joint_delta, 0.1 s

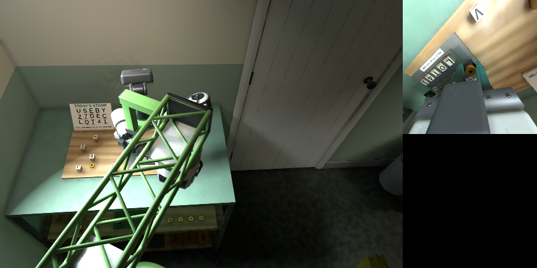R joints -6 80 -109 128 70 -82 -42, 516 367 88, 1 0 -100, 0 100 0, 29. Torso joints 498. Base. Camera -98 -224 1266, 57 21 -79, 41 -91 6

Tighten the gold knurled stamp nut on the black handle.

R501489506499496488560488
